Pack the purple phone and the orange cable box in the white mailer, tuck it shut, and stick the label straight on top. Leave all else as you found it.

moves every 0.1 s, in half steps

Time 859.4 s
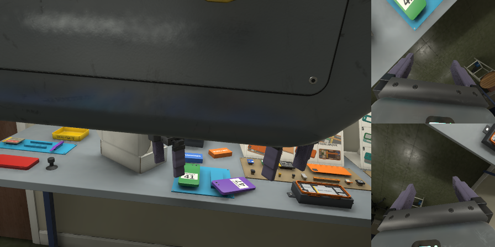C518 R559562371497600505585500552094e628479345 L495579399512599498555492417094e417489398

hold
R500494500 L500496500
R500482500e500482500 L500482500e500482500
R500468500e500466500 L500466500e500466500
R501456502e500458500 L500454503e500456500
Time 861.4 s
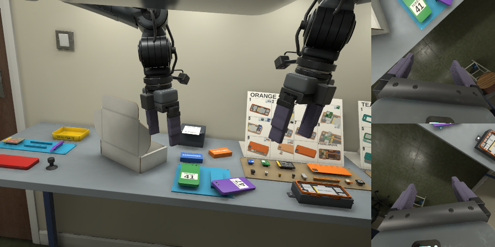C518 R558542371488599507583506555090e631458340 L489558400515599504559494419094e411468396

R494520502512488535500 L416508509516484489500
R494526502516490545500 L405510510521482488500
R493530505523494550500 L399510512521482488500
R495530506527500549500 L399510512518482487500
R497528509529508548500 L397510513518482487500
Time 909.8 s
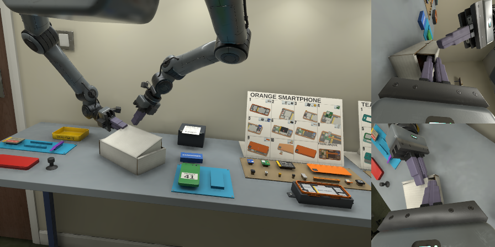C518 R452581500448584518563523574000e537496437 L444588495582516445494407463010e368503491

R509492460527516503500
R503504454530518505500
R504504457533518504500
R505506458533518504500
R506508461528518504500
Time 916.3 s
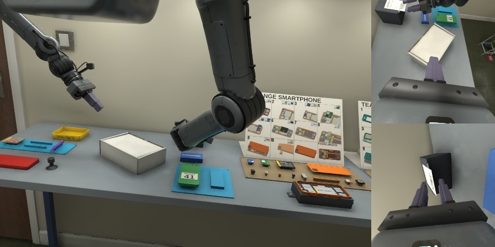C518 R513592508514534593495594466030e532530385 L423565483572567482476500403000e325462477

R502500523
R501500513
hold
L500500500
R500500500500500500470
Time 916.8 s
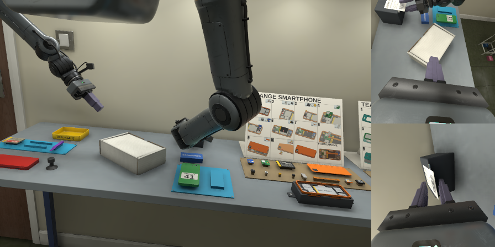C518 R513592511514534593495594466030e531530388 L423565483572567482476500403000e325462477

hold
hold
hold
hold
hold
hold
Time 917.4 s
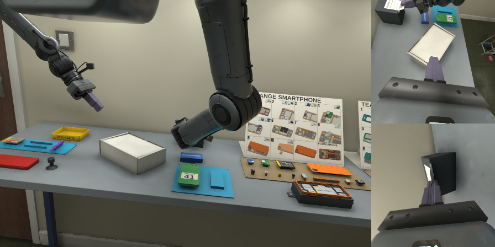C518 R513591511514533593495594467000e531530388 L423565483572567482476500403000e325462477

hold
R500506496
R499498490
R498486484
R496474476
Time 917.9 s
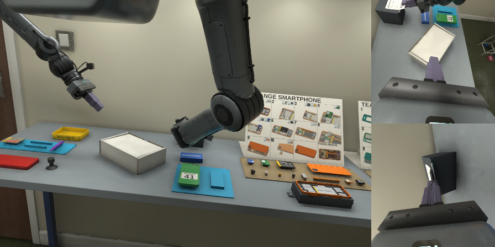C518 R513590510514534593495594467000e532529386 L423565483572567482476500403000e325462477

R497466479
R497466482
R497464482
R497460482
R498458484
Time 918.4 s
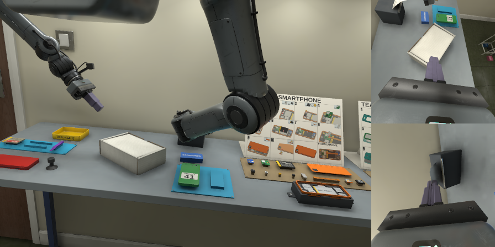C518 R512580504514534593495594466000e538528379 L423565483572567482476500403000e325462477

R498458489
R500464493
R501478498
hold
hold
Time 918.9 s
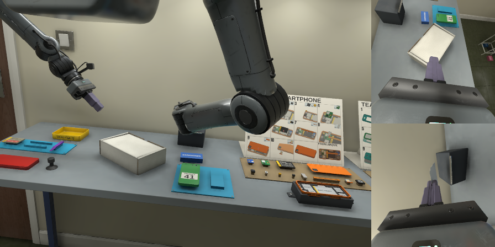C518 R512572502514534593495594466000e541527376 L423565483572567482476500403000e325462477

hold
R487500494500492500500
R474498485500482500500
R454494472500472500500e536480485
R435494461500464500500e541476484
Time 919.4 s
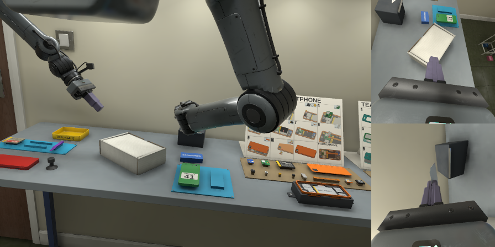C518 R506571499502534594500594466000e546524374 L423565483572567482476500403000e325462477

R420492454500458500500
R412492448500454500500
R412492448500454500500
R411494445499452502500
R413498444499452502500
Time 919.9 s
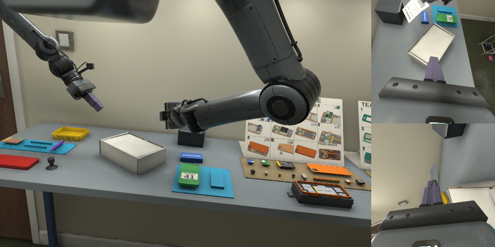C518 R482569485463534586514594468000e555518371 L423565483572567482476500403000e325462477

R414502445500454500500
R416512446500454500500
R424524449500454500500
R447540464500462500500
R471550479500472500500 L502502501
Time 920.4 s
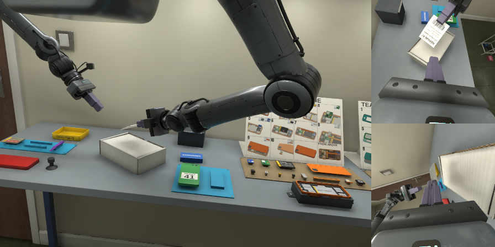C518 R462575471431534564525594477000e557517377 L423565483572567482476500403000e325462477

R488546492500484500500 L511512502500502500500
R498534499 L521524504
R503528499 L537538509500504500500
R504528498 L549552513500504500500
R505528496 L555558514500504500500
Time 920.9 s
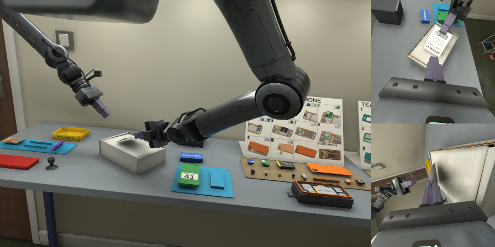C518 R461585470427534559527594479000e554519380 L431574485572567480474500404000e332470483

R506528494 L551554514500504500500
R506526494 L537542509500504500500
R505522496500500500513 L523528505
R502514497 L511512502
hold
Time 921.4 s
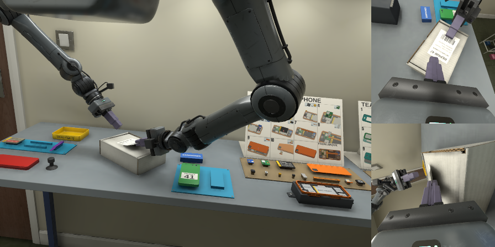C518 R462591469427534559527594479000e552520380 L440584487571567478471500404000e341480489

L499500502
hold
hold
R502498501 L501500498
R503496499 L511504490
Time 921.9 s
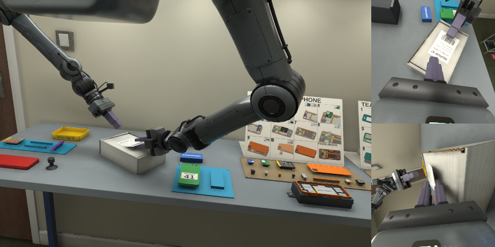C518 R462591469427534559527594479013e552520380 L440584488571567478471500404000e341480489

R508492495 L525508480
R519492486 L538512470
R530490476e525482483 L544514464
R539486468e535476475 L543518463
R547478464500500500540e541470467 L538520470
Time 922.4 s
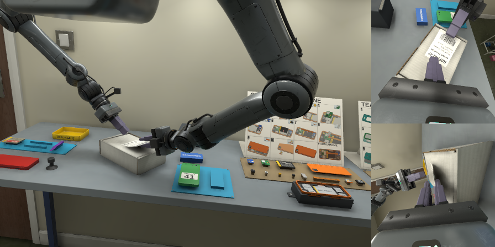C518 R468588464427534559527594479013e557516376 L450587480571567478471500404000e347486490

R552454467500500500540e548458462 L525524480
R554430475500500500540e554446461 L511526490
R549420484500500500540e550442466 L501524498
R543424489501500503540 L500520500
R532440494501500503540
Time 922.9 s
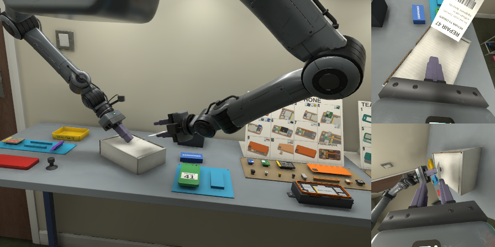C518 R481572458427535559527594478032e571502366 L453593477571567479471500404000e351491490

R519462496500500500540 L497508498
R508480498500500500540
R503494499500500500526
L497508498
hold
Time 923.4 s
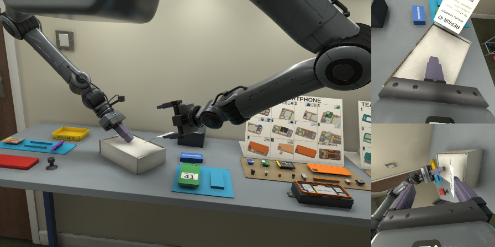C518 R485565457427535559527594478094e573498364 L454593477572566479471500404000e351492490

hold
R498500499
hold
R494500501 L497504498
R482502510 L495494497
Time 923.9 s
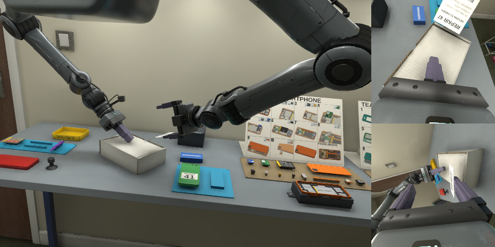C518 R485565457427535559527594478094e573499364 L454593477572566478471500404000e351492490

R464506519 L492480502
R443508533 L479468518
R429508540 L463468531
R421510545 L454474535
R424512541 L457480534
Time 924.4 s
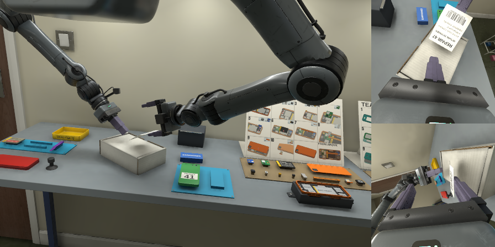C518 R468567466427534559527594478094e565509374 L446586482571567479471500404000e345484489

R434518536 L468486527
R449524527500500500500 L479490518
R475530513 L490496508
R496534502 L501500498
R508530495e496504507 L515506488
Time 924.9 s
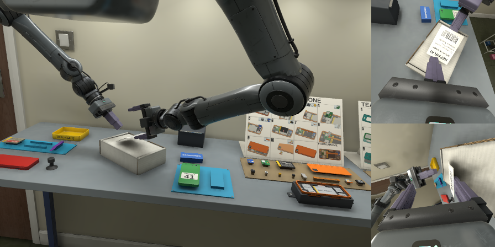C518 R457574472427534559527594478094e556517381 L441584486571567478471500404000e342481489

R509526494 L526510479
R508524495 L538512470
R505520496 L542516468
R502510497 L538520470
R501504498 L531522475
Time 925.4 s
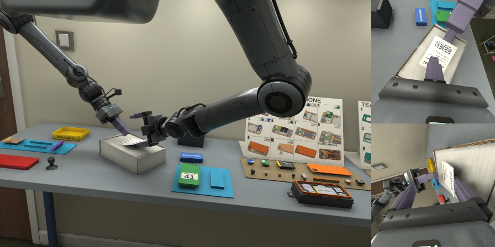C518 R459580471427534559527594478094e555518382 L450587480571567478471500404000e348488490

L516522486
L505522496
L498520499
L500516500
L500510500
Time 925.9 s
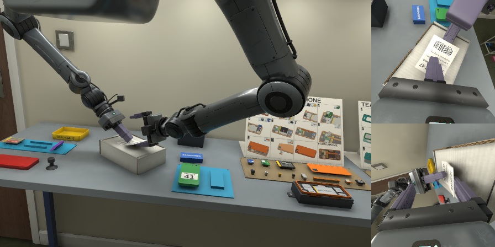C518 R459580471427534559527594478094e555518382 L453593477572567478471500404000e351492489

hold
hold
hold
R506498494
R511498490
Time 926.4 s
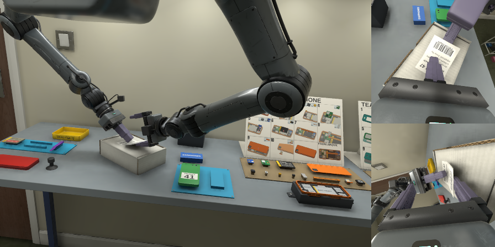C518 R459580471427534559527594478094e555518381 L453593477572566478471500404000e351492489

R515500488
R516500486
R521498482
R526496479
R527496477
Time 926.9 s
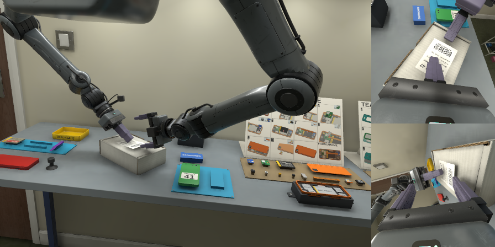C518 R465579467427534559527594478094e559515377 L453593477572566478471500404000e351492489

R522498481
R512498489
hold
hold
hold
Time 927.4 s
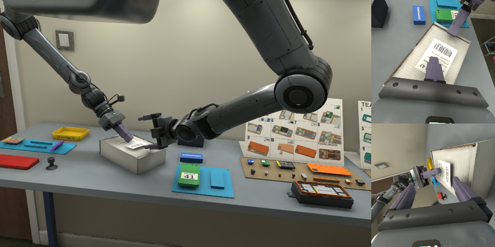C518 R468579464427534559527594478094e561513375 L453593477572566478471500404000e351492489

R508492491 L498506496
R521484482 L502504494
R533476467 L515504484
R540468457 L527504477
R541464443 L520506480
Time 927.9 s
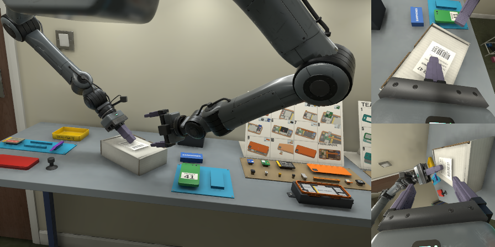C518 R476572456427535559527594478094e567507368 L457593474571567479471500404000e352493489

R539462432 L509508489
R531466430 L503506492
R526470438 L508504488
R519478455 L526504474
R512486470 L540504464
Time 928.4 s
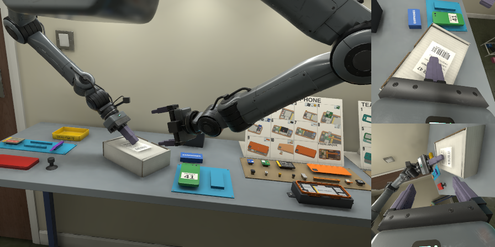C518 R483564440427535559527594478094e574494355 L461593471571567479471500404000e354495489

R507492485 L529506473e524514503
R502498494 L511508486
hold
L499506497
L499494497
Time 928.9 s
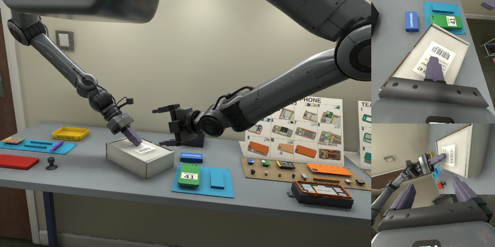C518 R483564439427534559527594478094e575492353 L463593469571567479471500404000e357496490

R500500500 L498476496
L494448494
L483434489500500500540
L466438471500500500540
L448446455500500500540
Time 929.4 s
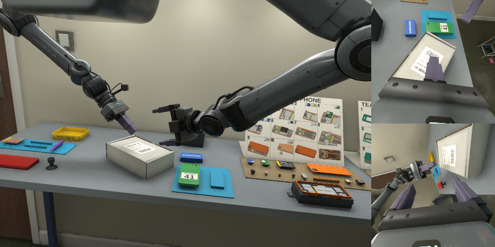C518 R483564439427534559527594478094e575492353 L459580465571567479471500404000e349489490

L439458447500500500540
L436466444500500500540
L438472446500500500540
L443476452498500499540
L459484464498502499538
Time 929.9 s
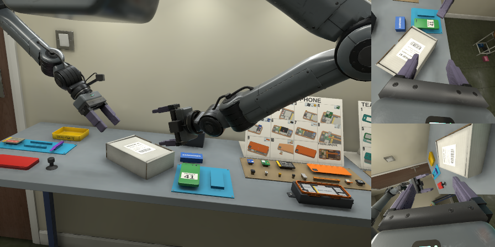C518 R483564439427534559527594478094e575492353 L441570450571567479471500404078e333479481

L475490477
L489496488500500500500
hold
hold
hold
L512504508500500500460
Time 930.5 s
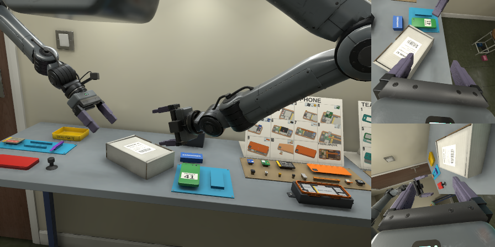C518 R483564439427534559527594478094e575492353 L439569447571567478471500404094e331477479

L524508518500500500460
L541514529500500500460
L554520537e544532531
L564524541e554536535
L568528546500500500460e558538532
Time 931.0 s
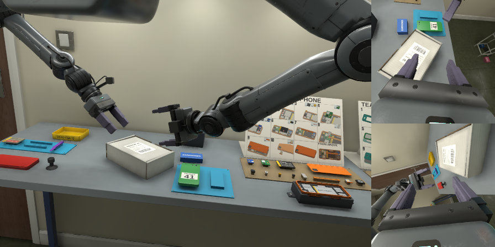C518 R483564439427534559527594478094e575493353 L451573456571567478471500404064e341484486

L566536545500500500460e559538526
L563542543500500500460e560538522
L548550533500498500465e553538513
L529556521
L512548508
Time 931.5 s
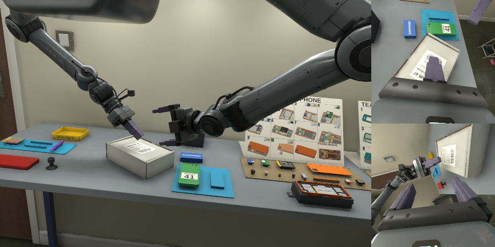C518 R483564439427534559527594478094e575493353 L466586466571567478472499404000e356495491

L503534502
L499530502
L499528502
L498516499
L497506498
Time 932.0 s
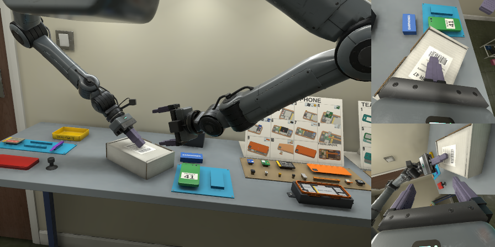C518 R483564439427534559527594478094e575492353 L467593466572566479472500404000e359498490

L498500496
L504492491
L524490477
L541494469
L532506476
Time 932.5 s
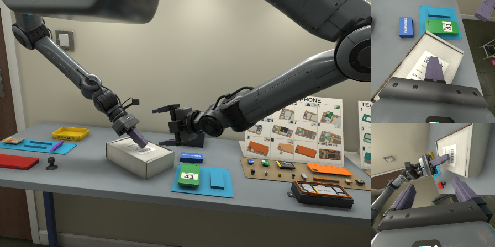C518 R483564439427534559527594478094e575493353 L471592462571567479472500404000e362500490

L513516491
L500514500
L496506500
L495492497
L494472498
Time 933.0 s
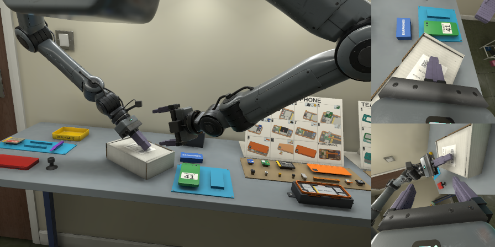C518 R483564439427534559527594478094e575493353 L473592461571567479472500404000e363502489

L491444506
L476430515500500500540
L452432524500500500540
L433442533500500500540
L428454534500502500540
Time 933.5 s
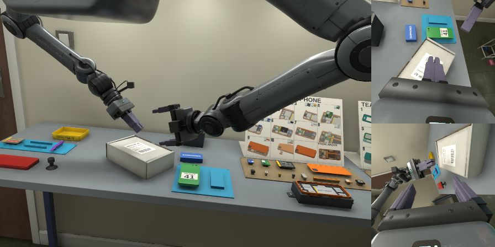C518 R483564439427534559527594478094e575493353 L463576466571567479472500404011e350489491

L433462533500502500540
L449472527500500500540
L466482519500500500540
L485492509498500499540
hold
